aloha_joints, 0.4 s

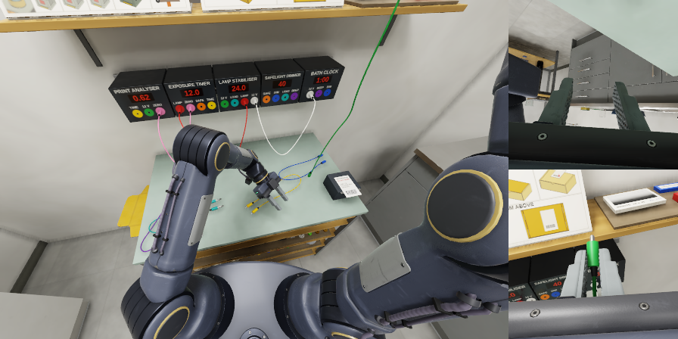R joints 110 -20 91 40 21 60 -15, 536 -277 771, 97 0 -26, 0 -100 0, 12. L joints -34 60 -22 88 53 71 43, 389 -112 125, -48 -62 -62, 80 -61 0, 43. Torso joints 570. Base. Head 0 50. Camera 50 -1 740, 64 0 -77, 0 -100 0
[-0.598, 1.045, -0.375, 1.537, 0.927, 1.243, 0.746, 0.39, 1.921, -0.350, 1.582, 0.703, 0.359, 1.045, -0.255, 0.11, 0.570, 0.000, 0.000, 0.000, 0.000, 0.871]

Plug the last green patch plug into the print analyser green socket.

[-0.598, 1.045, -0.375, 1.537, 0.927, 1.243, 0.746, 0.39, 1.921, -0.350, 1.582, 0.703, 0.359, 1.046, -0.254, 0.00, 0.570, 0.000, 0.000, 0.000, 0.000, 0.871]
